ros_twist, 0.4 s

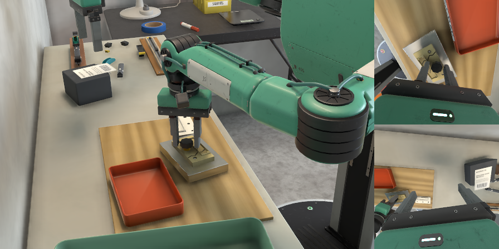R 631 -288 247, 0 0 -100, 0 -100 0, 110. L 520 -5 66, 0 1 -100, 77 -64 -1, 38. Camera 940 818 604, -40 -78 -47, -88 47 -3

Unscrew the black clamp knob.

right_twist: {linear: {x: 0.000, y: 0.000, z: 0.000}, angular: {x: 0.00, y: 0.00, z: 0.00}}
right_gripper: {position: 0.110}
left_twist: {linear: {x: 0.001, y: 0.000, z: -0.003}, angular: {x: -0.01, y: 0.02, z: -2.07}}
left_gripper: {position: 0.038}
